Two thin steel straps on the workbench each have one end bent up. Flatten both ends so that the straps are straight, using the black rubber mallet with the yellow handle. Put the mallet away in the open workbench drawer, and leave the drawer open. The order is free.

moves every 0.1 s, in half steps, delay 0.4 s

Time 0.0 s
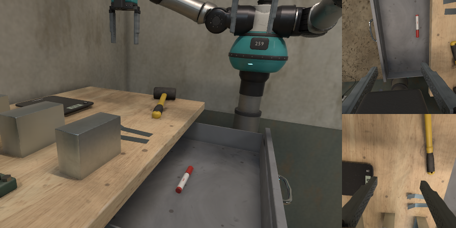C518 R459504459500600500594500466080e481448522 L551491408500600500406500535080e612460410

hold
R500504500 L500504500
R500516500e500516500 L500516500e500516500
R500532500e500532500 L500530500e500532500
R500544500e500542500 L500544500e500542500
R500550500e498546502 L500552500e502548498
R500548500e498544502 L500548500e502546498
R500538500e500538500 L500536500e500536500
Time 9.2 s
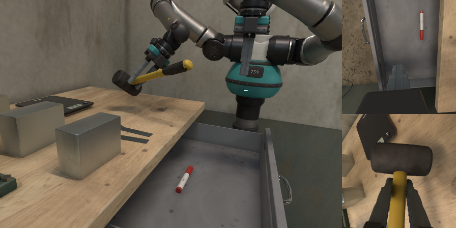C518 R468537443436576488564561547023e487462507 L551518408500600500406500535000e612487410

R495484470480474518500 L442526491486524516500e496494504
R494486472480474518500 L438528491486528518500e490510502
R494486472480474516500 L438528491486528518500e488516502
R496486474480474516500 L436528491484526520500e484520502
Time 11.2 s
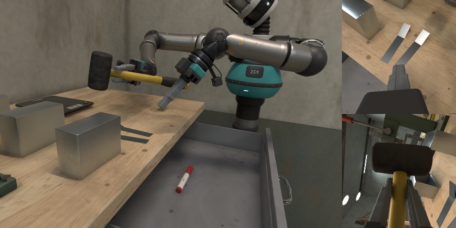C518 R462525411472495404482598500023e479498529 L492543401437575482470497595000e598507415

hold
hold
R506494504 L494520500
R512492508 L488540500
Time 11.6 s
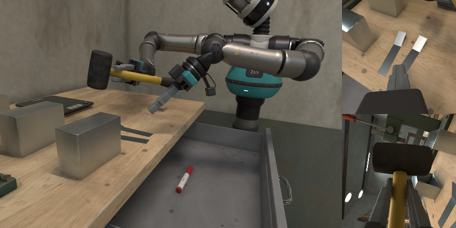C518 R462524410474494404481598499023e478499529 L487545400431571484477500597000e596510417

L484556502e484520514
L484560500
L490554500
L496542500
L500530502
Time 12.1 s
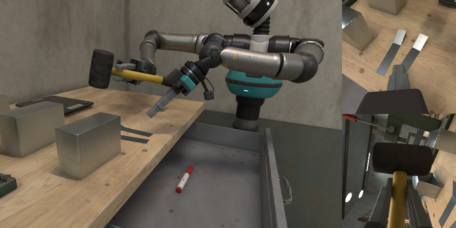C518 R463523411473493404481598499023e479497530 L486550400431571484477500597000e594512418

L502530502
R498500500 L504532500
L506532498502500494500
hold
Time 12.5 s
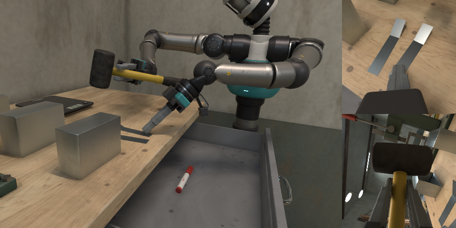C518 R464523411474494404481598499023e479497530 L483560400431570484477500597000e592517421

hold
hold
hold
hold
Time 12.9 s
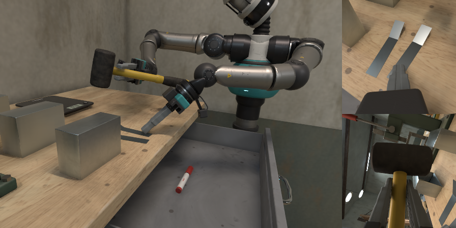C518 R464523412474493404481598499023e479497530 L482560401429568484478500598000e592518421

R496500496
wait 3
R526648504530500475500
R546750511551500455500
R512566504512500488500
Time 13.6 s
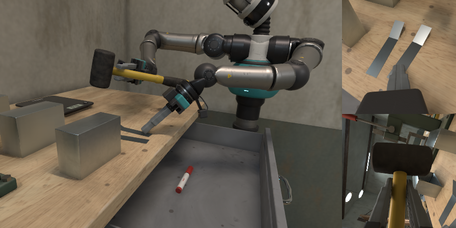C518 R464523411474493404481598499023e479497530 L482560401428568484478500598000e592518421

R464332491469500529500
R462312487467500531500
R496450498492498508500
R524642506526500474500
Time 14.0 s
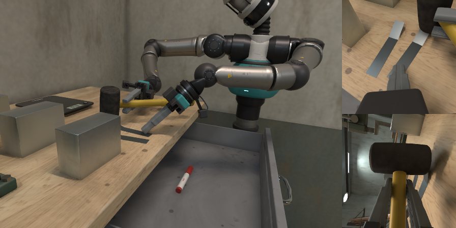C518 R469549412474512404495599514024e478507528 L482560401428568484478500598000e592518421

R540738511547500457500
R510556502510500490500
R466322491465500531500
R462308487463498531500
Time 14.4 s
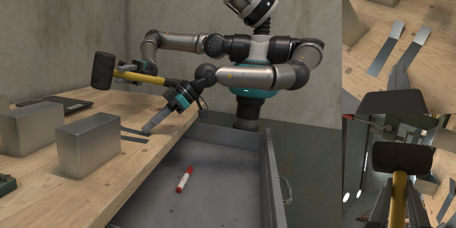C518 R464528412473498404483599503023e479497530 L482560401428568484478500598000e592518421

R488422496486498514500
R496494498498500502500
hold
hold
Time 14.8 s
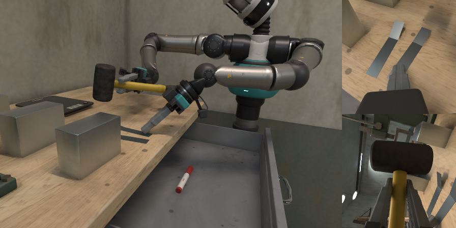C518 R464526411473496404482598501023e478500529 L482560401429568484478500598000e592518421

R496502500502492500500
R498532504508486494500
R520650510532490473500
R540728513549496459500
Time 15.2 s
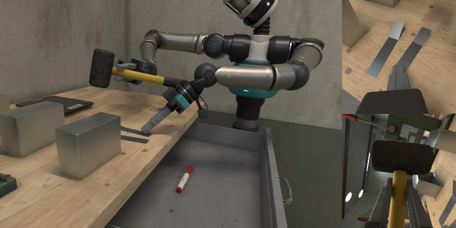C518 R464523411474493404480598499023e479497530 L482560401428568484478500598000e592518421

R508546502508500492500
R466326489465500531500
R464316487465500531500
R494452496490500508500
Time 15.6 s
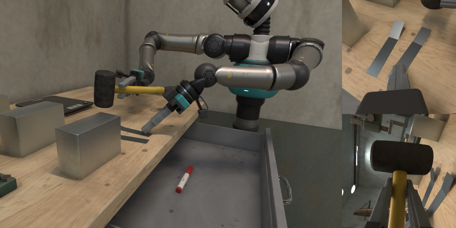C518 R467545413481513403494599514023e479499529 L482560401428568484478500598000e592518421

R522638504524500476500
R540724511545500461500
R508544502508500492500
R466322489465500531500 L508532498
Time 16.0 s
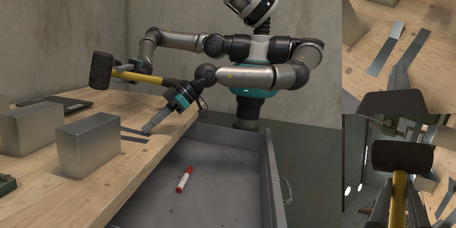C518 R463525412480498402482598501023e479494530 L482560401429568484478500598000e592518421

R464314487465498531500
R490428496
R496492498496500502500
hold
